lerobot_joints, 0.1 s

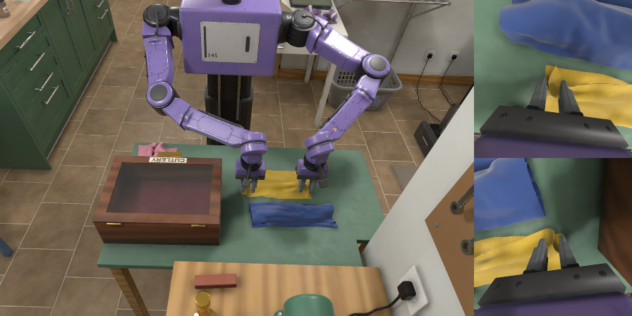R joints 62 -2 100 64 -86 -107 -82, 497 78 21, 0 -1 -100, 1 -100 1, 25. L joints 71 58 88 99 -77 -88 -111, 490 280 22, 0 0 -100, 1 -100 0, 26. Torso joints 834. Base. Camera 1200 9 931, -68 2 -73, -1 100 4
{"right_j1.pos": 62.4, "right_j2.pos": -1.7, "right_j3.pos": 100.1, "right_j4.pos": 64.4, "right_j5.pos": -86.1, "right_j6.pos": -106.5, "right_j7.pos": -82.3, "right_grip.pos": 27, "left_j1.pos": 70.8, "left_j2.pos": 58.3, "left_j3.pos": 88.1, "left_j4.pos": 99.3, "left_j5.pos": -77.3, "left_j6.pos": -87.8, "left_j7.pos": -110.9, "left_grip.pos": 27, "t1.pos": 834.1, "forward.pos": 0.0, "left.pos": 0.0, "turn_left.pos": 0.0}

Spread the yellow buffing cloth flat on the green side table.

{"right_j1.pos": 63.3, "right_j2.pos": -2.5, "right_j3.pos": 98.7, "right_j4.pos": 62.9, "right_j5.pos": -84.6, "right_j6.pos": -109.5, "right_j7.pos": -81.4, "right_grip.pos": 42, "left_j1.pos": 70.4, "left_j2.pos": 59.5, "left_j3.pos": 88.0, "left_j4.pos": 99.4, "left_j5.pos": -78.5, "left_j6.pos": -86.4, "left_j7.pos": -112.3, "left_grip.pos": 42, "t1.pos": 834.1, "forward.pos": 0.0, "left.pos": 0.0, "turn_left.pos": 0.0}
